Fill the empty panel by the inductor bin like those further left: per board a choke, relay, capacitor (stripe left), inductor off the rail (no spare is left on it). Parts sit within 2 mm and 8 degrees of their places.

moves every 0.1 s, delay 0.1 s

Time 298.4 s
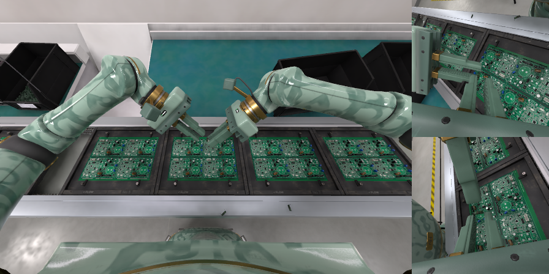C557 R500586299429566476500534594015e606552286 L495581301571566476429566476012e397571283 E500557

hold
L504502499499500499500
L508505498499501498500
R500500500 L510507497499501498500
L510507497
L507505497
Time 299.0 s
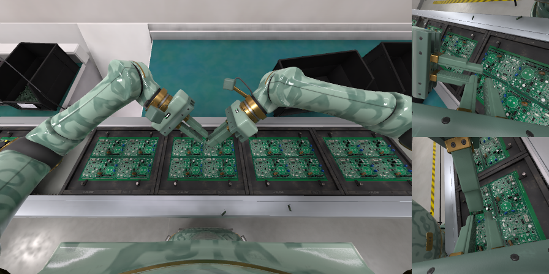C557 R500586299429566476500534594015e606552286 L498583300572564474431568475012e399574283 E500557

L504503498
hold
hold
hold
L499499500
L498498501501501501500
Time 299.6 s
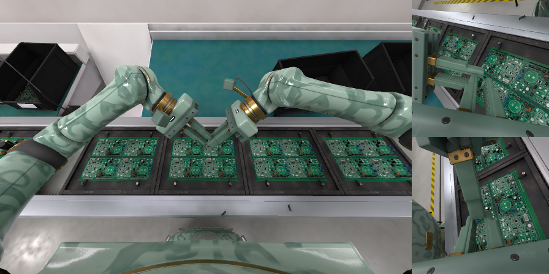C557 R500586299430567476500534594015e606552286 L500584300572564474431568475012e400575283 E500557

hold
hold
hold
L500499499500500500488
hold
hold
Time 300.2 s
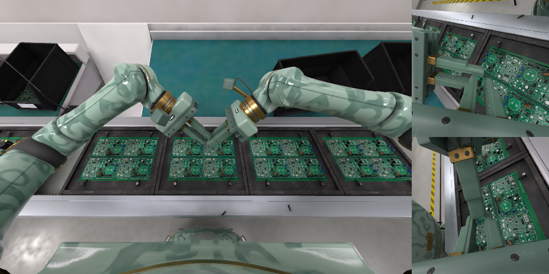C557 R500586299429566476500534594015e606552286 L499584300571565474430567476004e400574284 E500557

hold
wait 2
R500500499500500500510
hold
hold
R500499500
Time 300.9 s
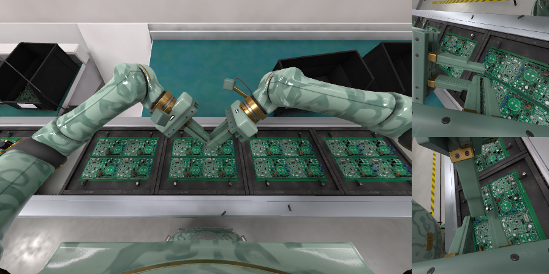C557 R500586299429566475500534594025e606552286 L499584300571565474430567476003e400574284 E500557

R503496501
R509491502
R524489500501500498509 L497500499499498501500
R542492493503499494500 L491500499497495505500
R556496485505497491500 L480500498494490511500
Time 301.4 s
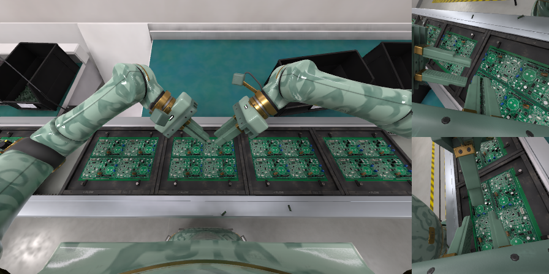C557 R507583300431568476500533594034e610550284 L498584300571566475429566474003e399574283 E500557

R563501480505496489500 L467500497491484518500
R566505477505496487500 L456500496488477523500
R568506476506495486500 L450500496487473526500
R568506476506495486500 L447500496489470526500
R568506477506495487500 L446500496491468526500
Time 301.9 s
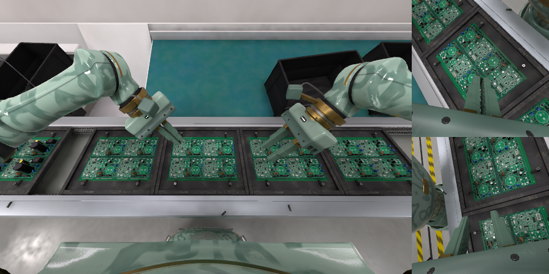C557 R546585288451585482500521598034e631540255 L474584299546587486432525431003e383554280 E500557

R568506477506495487500 L446500496493467525500
R568506477505496486500 L447499496495466524500
R569506476505496486500 L447498496498466523500
R568505476505495486500e500490439 L452498496500468521500
R569504477506496486500e494492439 L461499497501474517500
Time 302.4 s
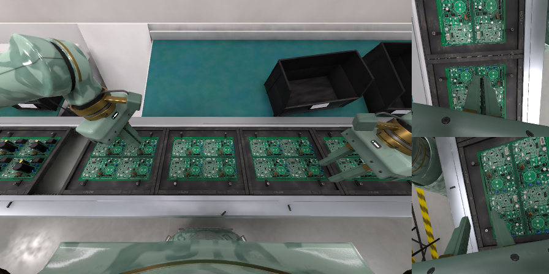C557 R579588277471595488497511599034e637534227 L449584297515599497477500403003e374540273 E500557

R569505478506496486500e490494442 L473499498501482511500
R567505478505496486500e487496449 L485499499501490506500
R563504479505496487500e485500455 L494499499
R552503482504497489500e486502465 L499500500500500501500
R536502487503498492500e490503478
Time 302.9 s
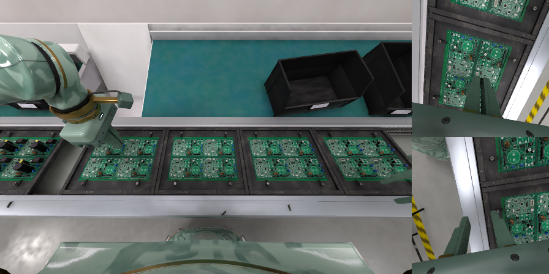C557 R614590266494600498491501600034e631531198 L438584296501600500500500400003e371535268 E500557

R520501493
R508500497500499498500
hold
hold
L500499499
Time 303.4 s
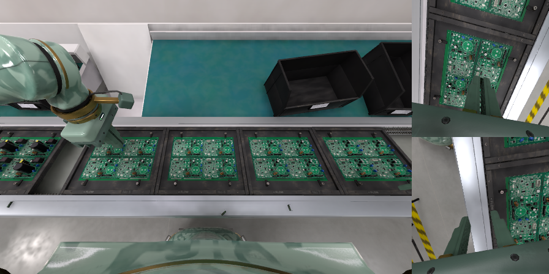C557 R622591264500600500489500599034e628532191 L438584297500600500500500400003e371535269 E500557

B500502500
B499510500
B499521500
B499531501
B498540501
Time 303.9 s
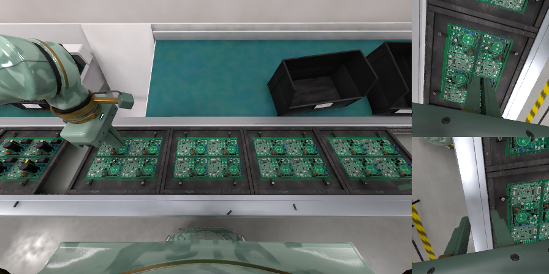C557 R622591264500600500489500599034e630532192 L438584297500600500500500400003e373535269 E500557

B497548501
B497553501
B497557501
B497557501
B497556501
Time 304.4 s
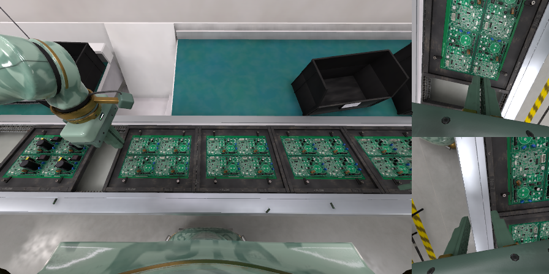C557 R622590264500600500489500599034e632532192 L438584297500600500500500400003e375535269 E500557

B497553501
B497548501
B498540501
B498532500
B499522500
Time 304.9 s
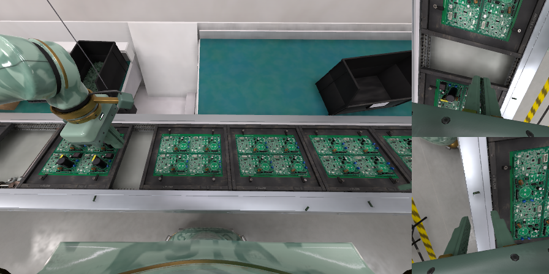C557 R622590264500600500489500599034e630532192 L439584297501600500500500400003e373535269 E500557

B500511500
hold
hold
hold
hold
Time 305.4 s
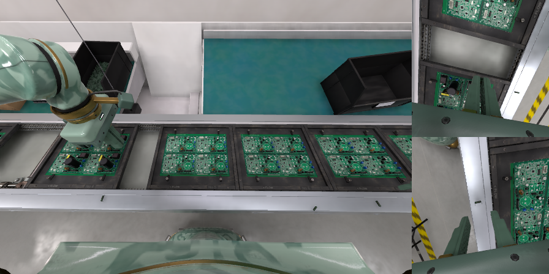C557 R622591264500600500489500599034e628532192 L438584297500600500500500400003e371535268 E500557

hold
hold
R500504499
R500509498
R501515498500501500500
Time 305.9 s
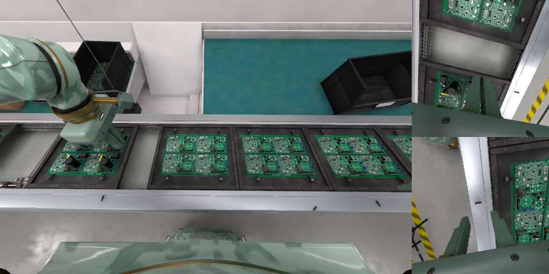C557 R622593264500600500489500599034e628533191 L438584297500600500500500400003e371535269 E500557

R501520498
R500518497500501500500
R500511498
R500505499
hold
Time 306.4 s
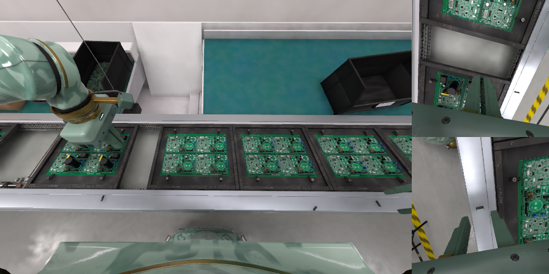C557 R622600263500600500491500600034e628534191 L438584297500600500500500400003e371535269 E500557

hold
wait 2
R502506500500501500492e500506499
R504513500
R505518500
R504520500
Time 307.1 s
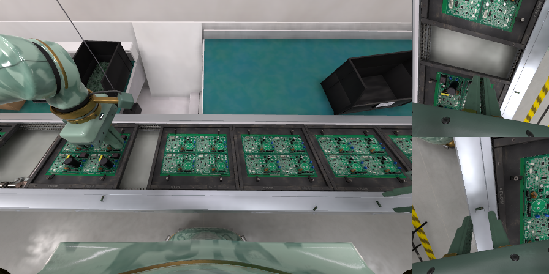C557 R623603263500600500492500600026e628536191 L438584296500600500500500400003e371535268 E500557

R502515500
R500508500
hold
hold
hold
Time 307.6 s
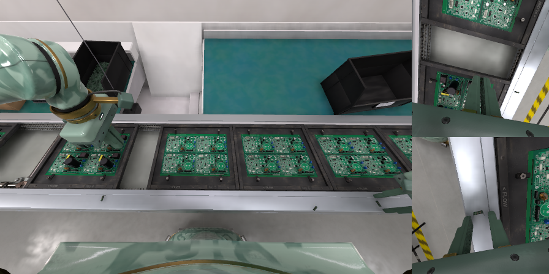C557 R624609263500600500492500600026e629537193 L438584296500600500500500400003e371535269 E500557

R500501499
R500500499500500500487
hold
hold
hold
R500500499500500500496
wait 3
R500493500500500500490 L493501500
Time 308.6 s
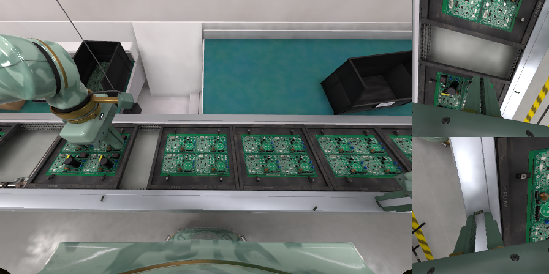C557 R624609263500600500491500600016e629536192 L438584296500600500500500400003e371535268 E500557

R499484500e499498498 L483503502
R490473503499500503500e501496502 L468506504
R479467509497502506500e506492512 L456508505
R462473517494503512500e513491528 L446510506
R447482523492504517500e516495542 L441511507500501501500
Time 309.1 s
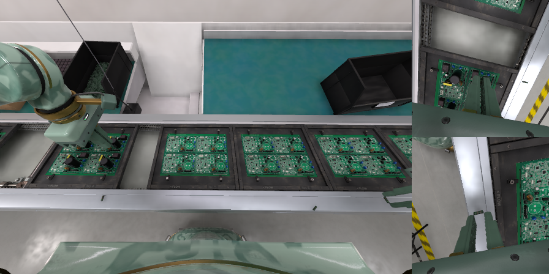C557 R620599265496600498493501600015e629535194 L426587298501600500500500400003e365537257 E500557

R441487526491505519500e515499549 L439512508
R439487527491506519500e512503550 L439512508
R439486527492506519500 L438511507
R438485527492506520500 L440513507
R439485528491506520500 L452522506
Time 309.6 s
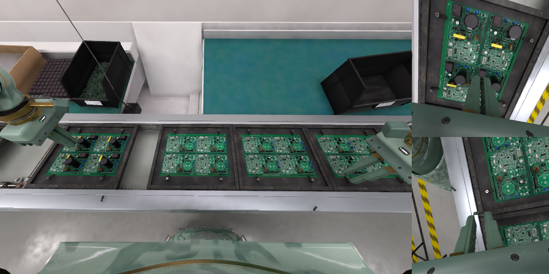C557 R586590279460590484500517598015e637535224 L389594303500600499499499400003e360536236 E500557

R440485528491506520500 L467531505
R445486525492505518500 L483528502
R451487522494505516500 L495519500500501500500
R464490516496504512500 L501509500
R478494511497503508500 L502503500
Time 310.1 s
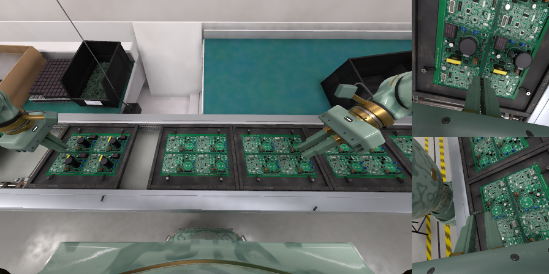C557 R559583291435572477501531595015e635538243 L377606304500600499498499400003e360537235 E500557

R490497504 L501500500
hold
hold
R500500500
hold
hold
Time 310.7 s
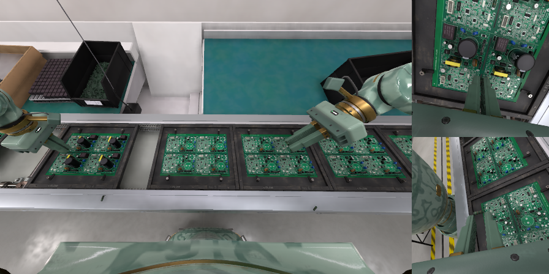C557 R553582294429567476501534594015e634539248 L377607305500600499498499400003e360537235 E500557

L501502502
L502505504
L501507504501500500500
L501507502
L502505501
hold
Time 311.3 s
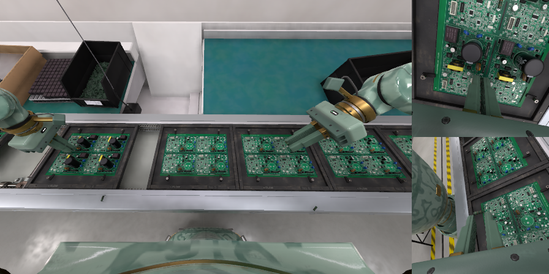C557 R553582294429567476501534594015e634539248 L378610306500600500498500400003e360538238 E500557

L500500500
L499500499
L498500499
hold
L500501501
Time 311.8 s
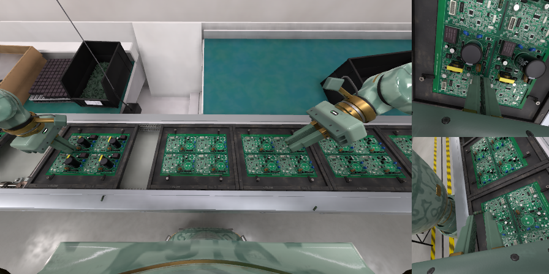C557 R553582294429567476501534594015e634539248 L378610306500600500498500400003e360538237 E500557

hold
hold
L500501499
hold
hold
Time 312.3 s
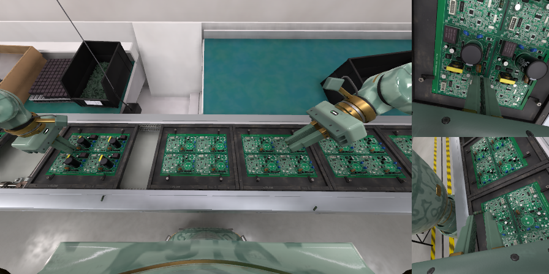C557 R553582294429567476501534594015e634539248 L378611306500600500498500400003e360538238 E500557

hold
L500499499500500500510
L500499499500500500505
hold
hold
hold
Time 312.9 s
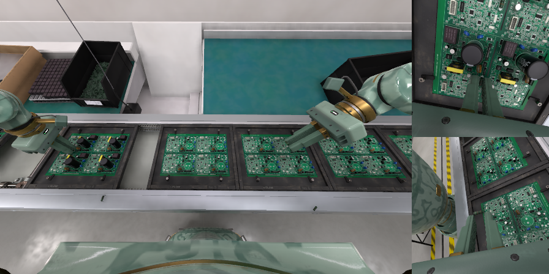C557 R553582294429567476501534594015e634539248 L378611306500600500498500400007e360538237 E500557

hold
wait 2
R493500500 L501492500
R484501501 L501483500500500500505
R471502503e493500521 L505469500500502499500
R458503504e489502530 L513459499500504497500
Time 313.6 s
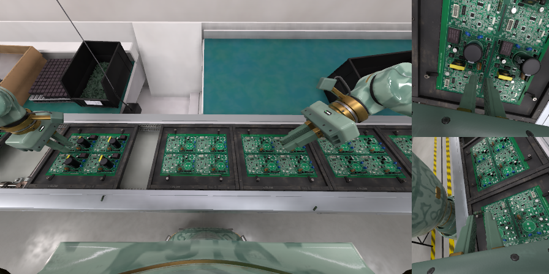C557 R548582295429567476501534594015e633539250 L378606306501600500498500400012e360538237 E500557

R449504505e483504539 L534468498500511494500
R444505506 L555481498501519490500
R441505506 L565487499502523487500
R441504506 L567488498502523486500
R446504505 L567488497503522486500
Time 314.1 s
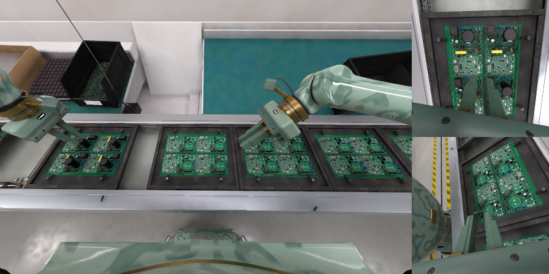C557 R519585297430567476500534594015e622542272 L403592305516599500469505405012e360537239 E500557

R453504504500501501500e468503533 L567487497504522486500e506501523
R465502503 L569486497506523486500
R479500502 L567487497507522486500
R491500501 L567487497508521485500
L568487497509521485500
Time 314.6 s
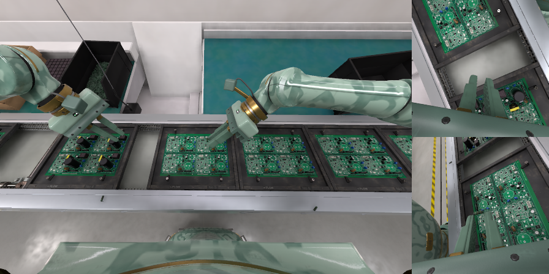C557 R500586299429566476501534594015e607543288 L442584304542591498435528429012e365540256 E500557

L569486497510521485500
L568486497511520485500
L568486497512519485500
L566488497512518486500e529513536
L560495497511515488500e530516532
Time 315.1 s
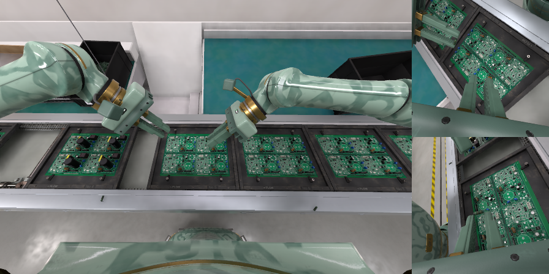C557 R500586299429566476501534594015e607544288 L478577302563578495426557464012e378546276 E500557

L553504497508511490500
L537509497505506494500
L521510498
L509507498
hold
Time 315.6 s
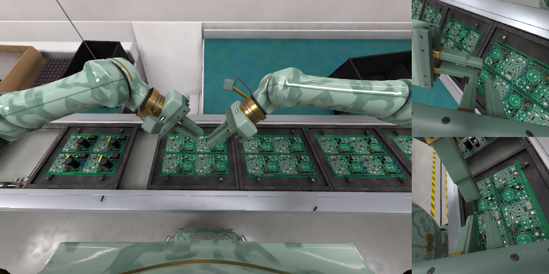C557 R500586299429566476501534594015e607544288 L495581301569573494428566477012e388553285 E500557

hold
hold
hold
L504502499500501499500
L508504499
L509506498
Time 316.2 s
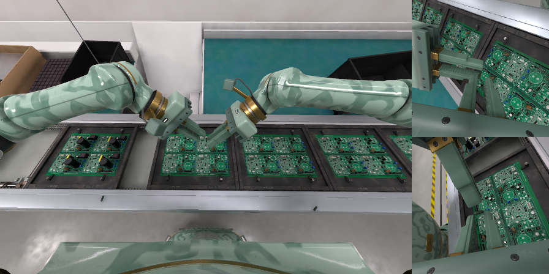C557 R500586299429566476501534594015e607544288 L497582301569572494429567477012e389555285 E500557

L508506497500501500500
L506504497
L503502498
L501501499
hold
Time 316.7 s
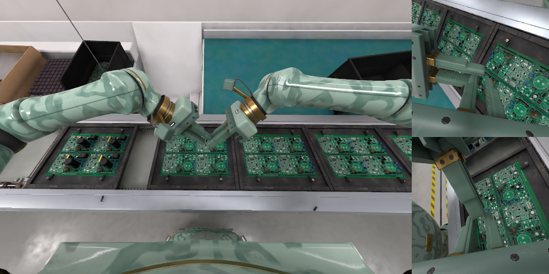C557 R500587299429567476501534594015e607544288 L499584300570572493429567478012e391557286 E500557

hold
hold
L500499500499500499500
hold
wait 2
L500500500500500500487
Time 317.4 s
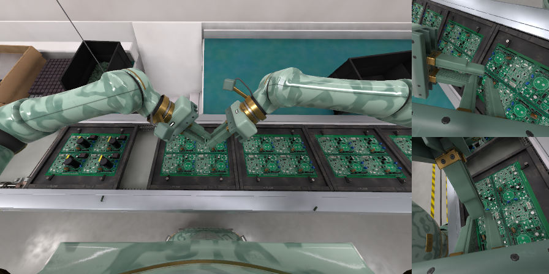C557 R500586299429566476501534594015e607544288 L499584300570571492430567477012e391557286 E500557

hold
hold
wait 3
R500500499500500500510
hold
hold
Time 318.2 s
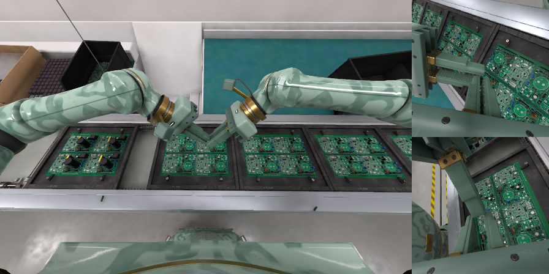C557 R500586299429566476501534594025e607544288 L499584300570571492430567477003e391557286 E500557

L500499499
R503496501
R509491502
R521489503500505495500 L496500499500499501500
R538491502499513487500 L487501498498497503500
R551494499497520480500 L471502496495493507500
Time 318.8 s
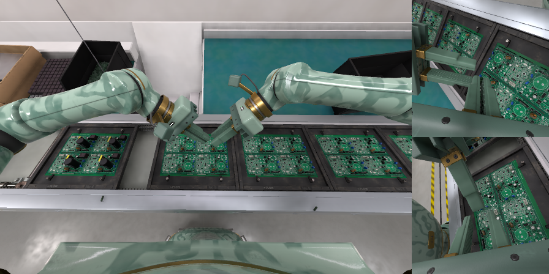C557 R504584300430568478505534594025e610541285 L498584300570571493429567476003e391557286 E500557

R559499496496526474500 L453505494492488512500
R563503494495529471500e519466473 L440507492489485516500
R564503493495530470500e514469476 L432508491488483517500
R563502493495529470500e508473482 L429507492489481518500
R559501493496527472500 L428507491490480518500
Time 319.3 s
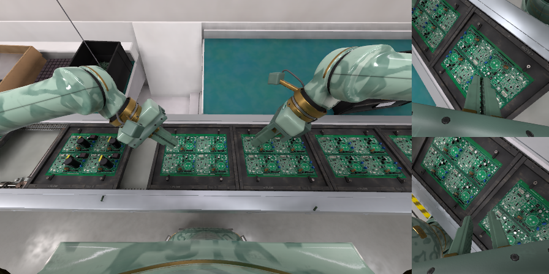C557 R536584299464593499561525575025e622524271 L472587298554584495426545451003e375547273 E500557

R548501494497522477500 L428508491491479518500
R532500495497515484500 L428508491492479518500
R518500497498508490500 L428507491494479518500
R508500499499503495500 L428507491496478518500
L426506491497477518500
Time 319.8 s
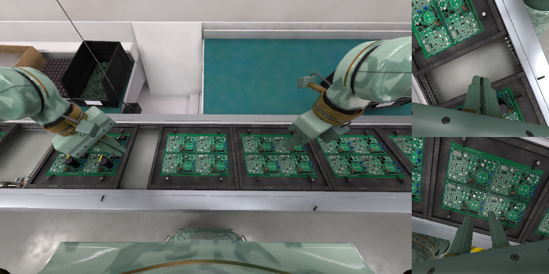C557 R558584296499600500588501548025e624517266 L434591293526597498442514420003e362538249 E500557

L426506491498477518500
L426506491499477518500
L426506491501477518500
L433511492502479516500
L443522493502482514500e500500482
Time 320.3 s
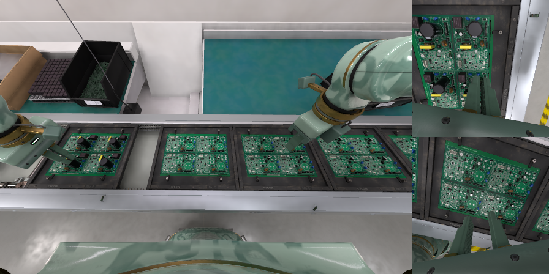C557 R558584296500600500588500547025e624517266 L394595289495600500479499402003e359534227 E500557

L462527495502488510500
L482524498
L496516499500499502500
L500507499
hold
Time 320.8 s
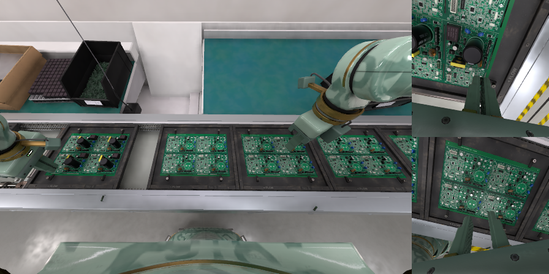C557 R558584296500600500588500547025e624517266 L377607287480598500498500400003e359534223 E500557

hold
hold
hold
L500502500
L500505500
L500507500501500501500
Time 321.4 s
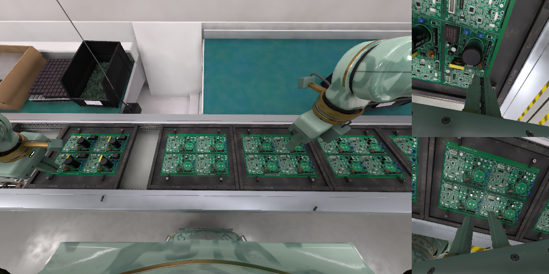C557 R558584296500600500588500547025e624517266 L377607287480598500498500400003e359534223 E500557

L500506499
L500504499
L500502500
hold
hold
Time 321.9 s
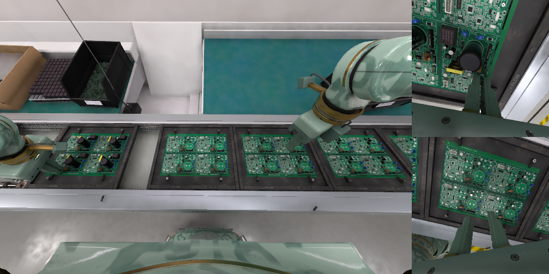C557 R558584296500600500588500547025e623517266 L377610287480598501498500400003e359535223 E500557

L499500499
hold
hold
L500501500
L500502500
hold
L501503500
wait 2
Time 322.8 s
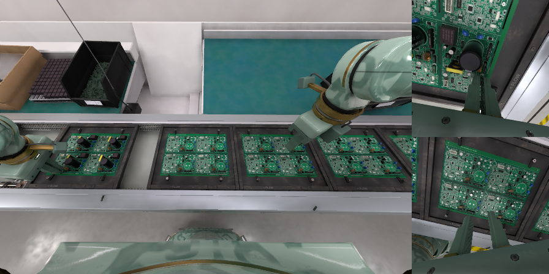C557 R558584296500600500588500547025e623517266 L377610287479598501498501400003e359535224 E500557

L501501499
L501499499
L500499500
R500499499 L499500500
hold
L501500499
